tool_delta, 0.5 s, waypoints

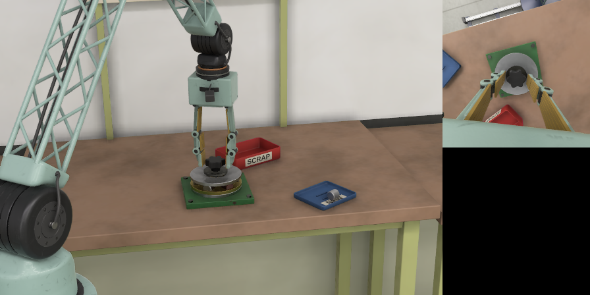R -38 764 1907, 0 100 0, -97 0 25, 65. Base. Camera 871, -1 36 93, 100 3 0

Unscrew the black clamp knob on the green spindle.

R500500500500500500478 B500500500
